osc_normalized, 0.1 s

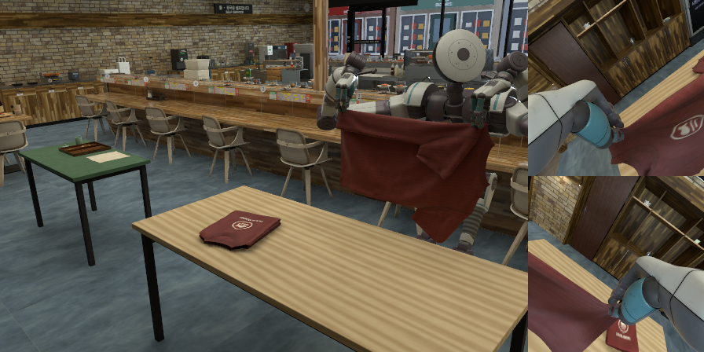R 591 -310 576, 20 3 -98, 97 12 20, 0, tips 22 47 153, 31 64 155, 7 63 154. L 596 288 574, 20 -3 -98, -97 15 -20, 0, tips 21 -45 154, 30 -64 155, 7 -63 154. Base. Camera 2274 883 909, -66 -68 -30, -71 71 -4

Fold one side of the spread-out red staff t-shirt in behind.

[0.007, -0.001, -0.023, 0.000, 0.000, 0.000, 1.00, 0.000, 0.000, 0.000, 0.000, 0.000, 0.000, 0.000, 0.000, 0.000, 0.006, 0.001, -0.023, 0.000, 0.000, 0.000, 1.00, 0.000, 0.000, 0.000, 0.000, 0.000, 0.000, 0.000, 0.000, 0.000, 0.000, 0.000, 0.000]
